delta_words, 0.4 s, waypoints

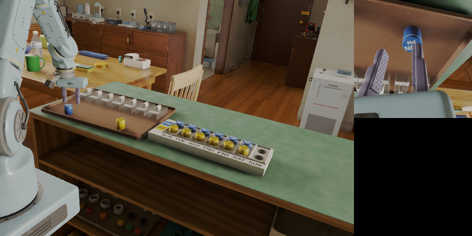R -383 405 1044, 0 100 0, -100 0 1, 37. Base. Camera 469, 3 39 92, 100 -8 0

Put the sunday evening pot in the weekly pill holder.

R left 15 away 6 ccw 1 B500500500
